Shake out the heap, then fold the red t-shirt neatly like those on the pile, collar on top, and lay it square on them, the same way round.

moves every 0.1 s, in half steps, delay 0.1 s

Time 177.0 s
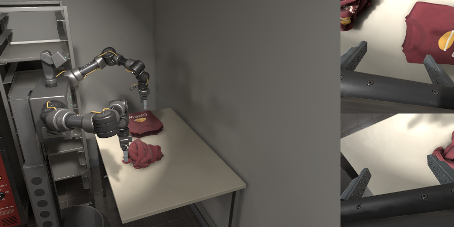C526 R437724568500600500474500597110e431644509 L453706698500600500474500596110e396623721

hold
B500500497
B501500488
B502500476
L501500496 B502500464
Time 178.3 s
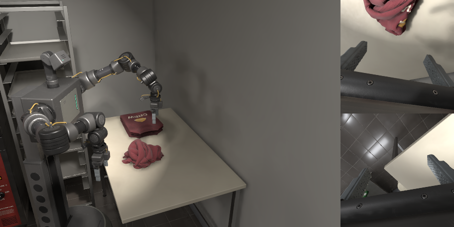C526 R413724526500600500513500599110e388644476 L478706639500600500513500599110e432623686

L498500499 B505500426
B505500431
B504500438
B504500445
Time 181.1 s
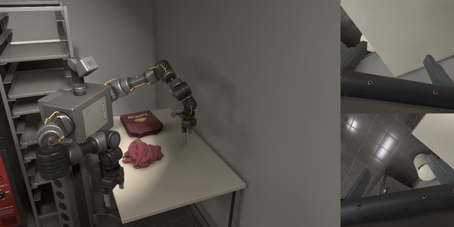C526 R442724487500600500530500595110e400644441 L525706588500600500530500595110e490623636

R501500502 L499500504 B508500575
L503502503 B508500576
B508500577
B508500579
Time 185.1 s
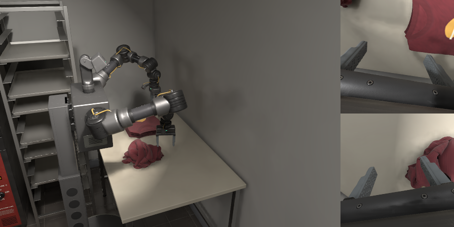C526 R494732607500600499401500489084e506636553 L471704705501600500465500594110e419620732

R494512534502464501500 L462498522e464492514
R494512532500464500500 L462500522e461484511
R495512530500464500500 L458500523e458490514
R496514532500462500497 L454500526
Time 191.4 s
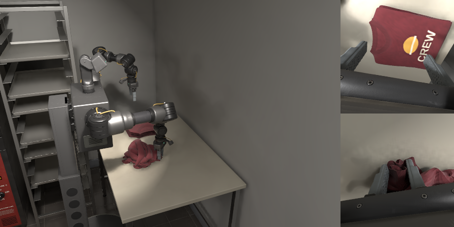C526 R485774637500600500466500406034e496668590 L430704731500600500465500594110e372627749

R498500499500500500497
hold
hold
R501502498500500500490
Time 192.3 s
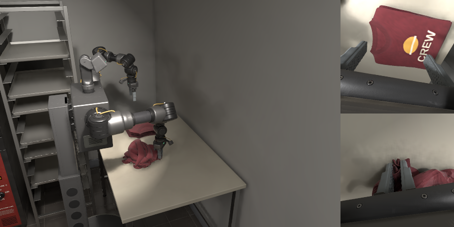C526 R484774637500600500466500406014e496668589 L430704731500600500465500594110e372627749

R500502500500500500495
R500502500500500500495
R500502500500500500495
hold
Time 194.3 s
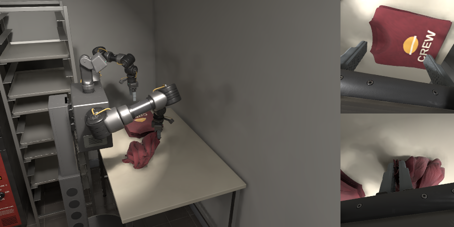C526 R483732636501599514498514401008e499635575 L430704731500600500465500594110e372627749

R497418497519474493500e498446445
R499418498519474491500e495444440
R499418498519474491500
R497418497519474493500
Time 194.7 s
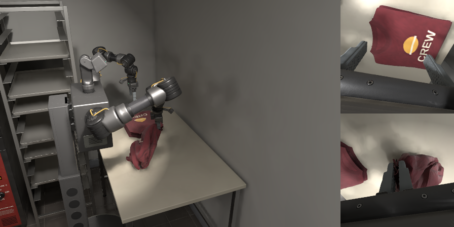C526 R482714635504596528518526405008e499623563 L430704731500600500465500594110e372627749

R497420497519474493500
R499420496519474491500
R497420495519474491500
R497416497519472491500e491472434
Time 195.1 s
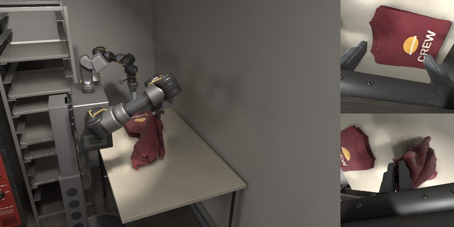C526 R482699635504592540536536414008e497615549 L430704731500600500465500594110e372627749

R497416497519472491500e488476436
R497416497519474493500e490482438
R495414496519474493500e491488441
R497414495519474491500e490490445
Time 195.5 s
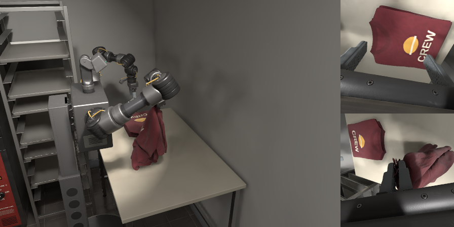C526 R481678634500584554556545431008e495610536 L430704731500600500465500594110e372627749

R497412497522476490500e487490448
R497408497522478488500
R499406498523482486500
R499406498524484484500
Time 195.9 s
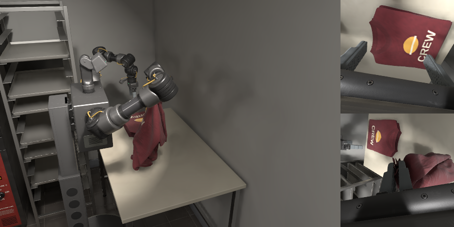C526 R481659633495575566571549449008e492608524 L430704731500600500465500594110e372627749

R499406498524486484500
R499406498524486484500e482490463
R499406498524486484500e483492466
R499406498524486484500e486496471
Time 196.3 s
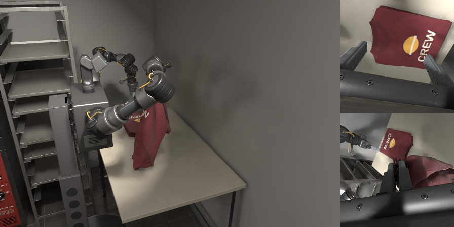C526 R480639633496563577582547466008e488606516 L430704731500600500465500594110e372627749

R497408497523486486500e489496476
R499406498523488486500e490496478
R499406498524488484500e493498483
R497406497524486484500e491498487
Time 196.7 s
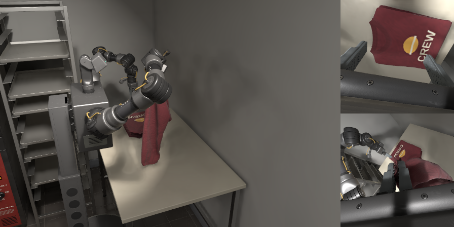C526 R480619632494550587589541482008e485604511 L430704731500600500465500594110e372627749

R497404497524486484500e493496489
R497406497524486484500e494496494
R497406497523486486500e496496499
R497406497523488486500e495494503
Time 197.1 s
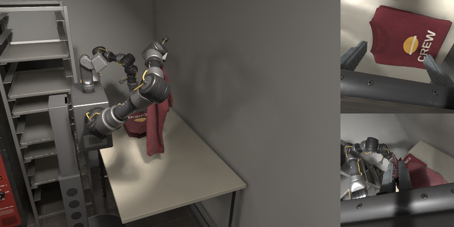C526 R479598631490535593595532498007e484603509 L430704731500600500465500594110e372627749

R497404497523488486500e496492505
R497410495521488486500
R497430497516490488500
R498456499511494493500
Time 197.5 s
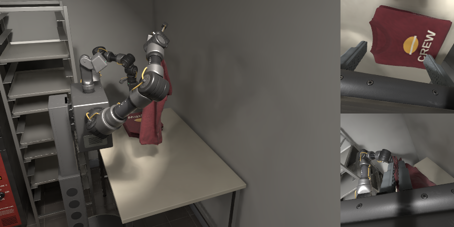C526 R479581631485523596597523509007e483601510 L430704731500600500465500594110e372627749

R498480499
hold
R501498498502500501500
hold
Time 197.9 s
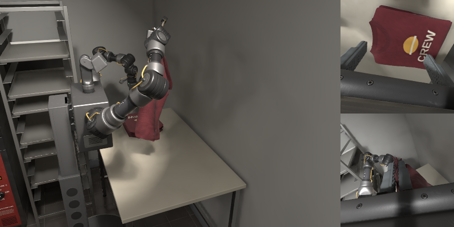C526 R479573630483518597598517514007e482601511 L430704731500600500465500594110e372627749

hold
hold
hold
hold
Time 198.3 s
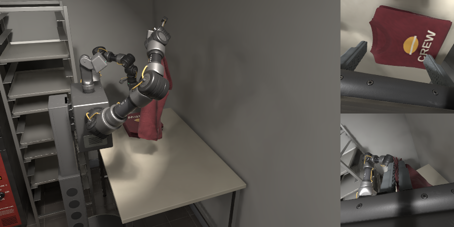C526 R479573630483518597597517514007e483601511 L430704731500600500465500594110e372627749

hold
hold
hold
hold
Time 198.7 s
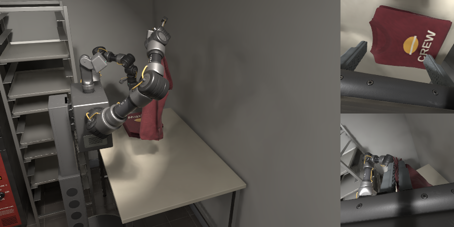C526 R479573630483518597597517514007e483601511 L430704731500600500465500594110e372627749

hold
hold
hold
hold
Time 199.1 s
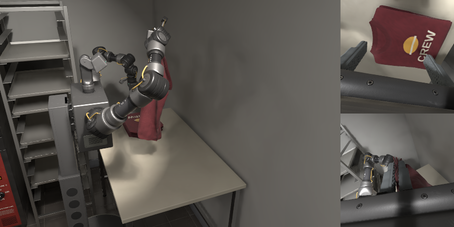C526 R479573630483518597597517514007e483601511 L430704731500600500465500594110e372627749

hold
hold
hold
hold
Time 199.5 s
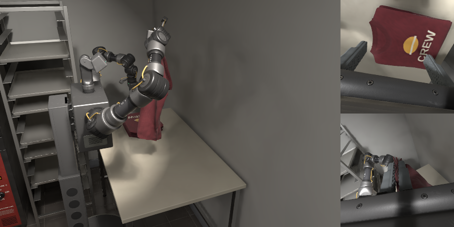C526 R479573630483518597597517514007e483601511 L430704731500600500465500594110e372627749

hold
hold
hold
hold
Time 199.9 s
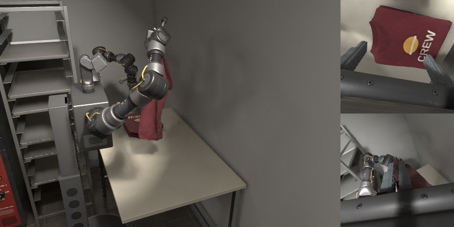C526 R479573630483518597597517514007e483601511 L430704731500600500465500594110e372627749

hold
hold
hold
hold
hold
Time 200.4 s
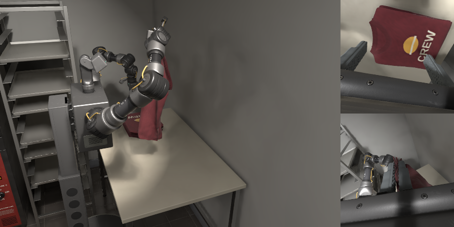C526 R479573630483518597597517514007e483601511 L430704731500600500465500594110e372627749

hold
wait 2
R522508496499502496500
R548518494499504491500
R572530491497508489500
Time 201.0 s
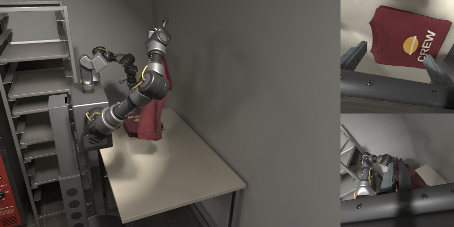C526 R480573630484518597598516513007e483601511 L430704731500600500465500594110e372627749

R588542487498512487500
R594550487496512484500
R591554490495512484500
R585560495495514482500
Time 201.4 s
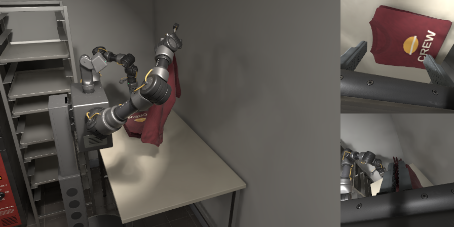C526 R501583627494522597600505505007e485605508 L430704731500600500465500594110e372627749

R580568499495514482500e507514492
R574576506493514483500
R566578510490514484500
R559586512486512485500
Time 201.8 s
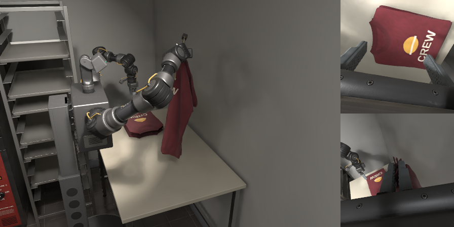C526 R516596627505526596600494496007e487608507 L430704731500600500465500594110e372627749

R553590512483508488500
R547594510482508490500
R541596508482508490500
R532598506480508490500
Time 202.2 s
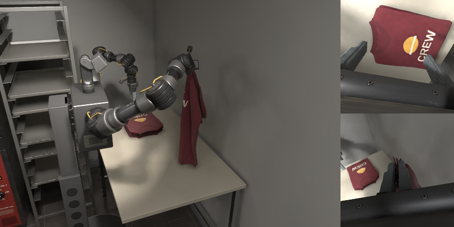C526 R528616630515537592598485490007e490611510 L430704731500600500465500594110e372627749

R522602503480510492500e508502515
R507604498480506496500e507504511
R493602496480502502500
R481602492479500506500
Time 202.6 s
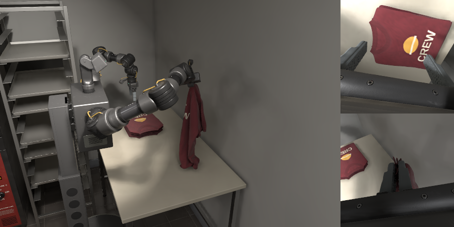C526 R533638630522549585597478488007e493613513 L430704731500600500465500594110e372627749

R471600491479500506500
R464600489480498504500
R458598487482498505500
R454592486481500507500e507506512
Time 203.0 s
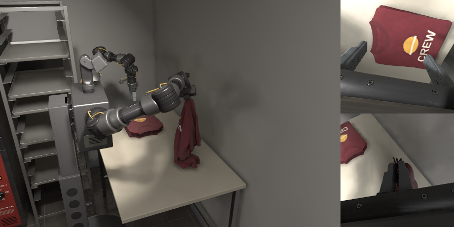C526 R526663628518563576598481492007e495616515 L430704731500600500465500594110e372627749

R448592484481500507500e505504516
R446590486482498505500e509508519
R446590486482498505500e512512522
R444586485481500507500e512510529
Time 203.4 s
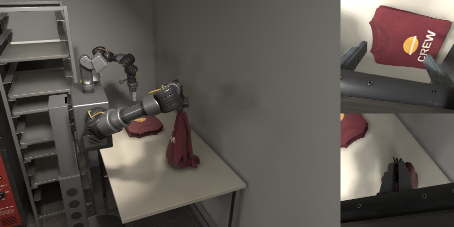C526 R515683626515573567599485495007e497618518 L430704731500600500465500594110e372627749

R442588484481500507500e512508531
R442584484482498505500
R440588484482498505500
R442584484482500505500
